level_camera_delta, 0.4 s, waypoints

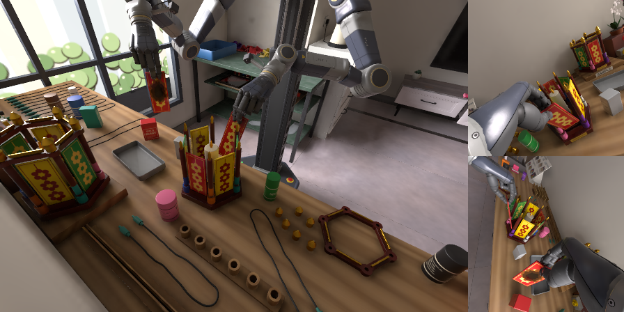R -239 255 701, 0 100 0, 30 0 -95, 0, tips 15 39 123, 23 50 125, 6 51 125, -10 43 56, -22 42 51. L 28 334 581, -35 90 -27, 45 41 79, 0, tips 15 -40 123, 23 -52 124, 6 -51 125, -10 -43 56, -22 -42 51. Base. Camera 1307, 3 64 77, 100 -4 0

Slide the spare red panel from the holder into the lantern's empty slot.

R500500499t509550462i490467477m497473481r500500500l501499501 L500505498500500500500t509450460i494526483m497529479r500500500l501501500 B501500500
